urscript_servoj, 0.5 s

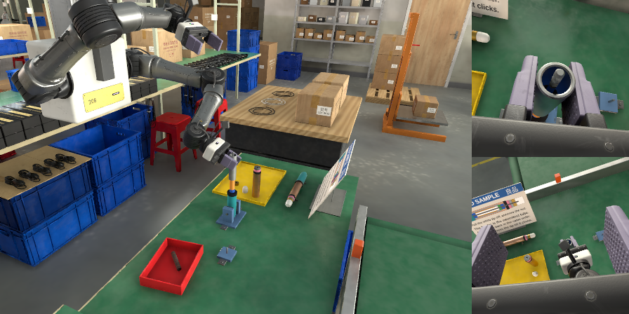R joints 122 9 -90 103 58 -102 -82, 518 37 1361, 89 -17 -42, -19 -98 0, 94. L joints 83 14 -110 93 14 -76 -73, 636 5 982, 90 3 -43, 4 -100 0, 26. Torso joints 375. Base. Camera 1030 -935 1496, -34 83 -44, 92 40 3
servoj([2.1327, 0.1526, -1.5782, 1.7990, 1.0160, -1.7741, -1.4228]) # right
rq_move(0) # right
servoj([1.4482, 0.2378, -1.9208, 1.6208, 0.2365, -1.3280, -1.2699]) # left
rq_move(184) # left
set_torso([0.375])
set_base([0.000, 0.000, 0.0000])

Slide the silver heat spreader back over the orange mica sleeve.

servoj([1.3651, 0.2145, -1.9525, 1.5427, 0.1565, -1.2914, -1.2255]) # left
rq_move(200) # left
set_base([0.000, 0.000, -0.0003])
